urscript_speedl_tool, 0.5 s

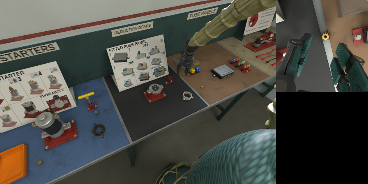R 326 669 751, 1 100 7, 100 0 -9, 46. Camera 730, 0 77 64, 100 1 0

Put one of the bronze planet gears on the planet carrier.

speedl(in_tool([0.007, -0.005, 0.015, -0.03, -0.03, 0.53]), a=5)
rq_move(150)
